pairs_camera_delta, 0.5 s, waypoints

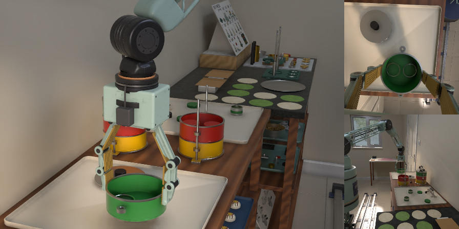R -79 167 1056, -3 95 31, 91 15 -38, 136. Camera 573, 2 -95 -31

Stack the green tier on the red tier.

position x=+65 y=-173 z=+99 rotation rx=+0.2 ry=-2.1 rz=-1.2 grip=-8
